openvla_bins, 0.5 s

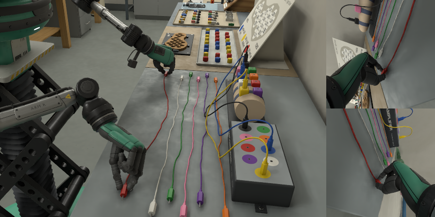R -83 167 704, -9 99 -10, 99 8 -10, 1, tips 15 35 125, 16 57 126, 7 44 68, -10 40 61, -21 40 55. L 13 -146 1258, 11 44 89, -98 -10 18, 0, tips 15 -36 124, 16 -58 125, 6 -44 67, -9 -41 60, -21 -41 54. Base. Camera 508, 1 -87 -49

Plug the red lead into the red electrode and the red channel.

74 123 138 128 120 124 0 128 128 128 128 128 128 128 128 128 128 128 128 128 128 128 70 126 132 128 123 125 0 128 127 128 128 129 128 128 128 128 128 127 127 128 128 128 128 128 128
